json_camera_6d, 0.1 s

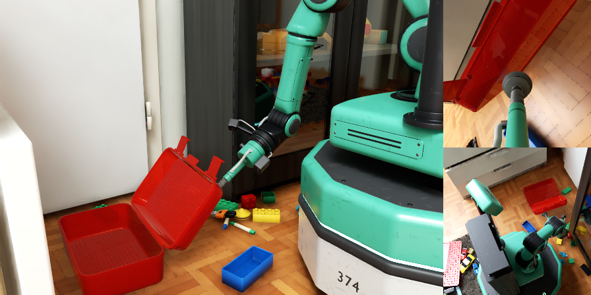R -32 114 955, -68 65 -33, -1 44 90, 40. Camera 548, 0 -95 -33
{"arm": {"position": [-0.032, 0.114, 0.955], "rotation": [-0.731, -0.615, 0.297, -0.006, 0.441, 0.897], "gripper": 0.040}}

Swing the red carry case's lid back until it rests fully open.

{"arm": {"position": [-0.022, 0.136, 0.975], "rotation": [-0.752, -0.642, 0.151, -0.069, 0.305, 0.950], "gripper": 0.040}}
